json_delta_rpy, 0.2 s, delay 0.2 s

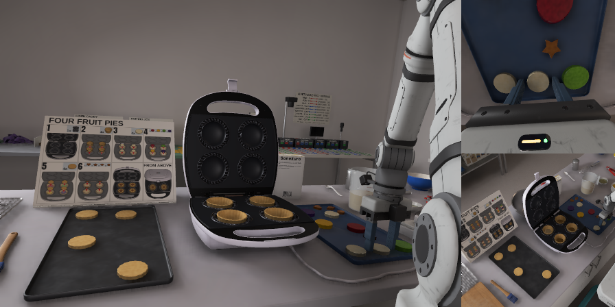R 400 -265 22, 0 0 -100, -8 -100 0, 56. Base. Camera -102 352 327, 92 -37 -15, -36 -93 7

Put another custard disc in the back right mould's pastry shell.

{"arm": {"position": {"x": -0.3, "y": 0.4, "z": -0.1}, "grip": 0.38}}
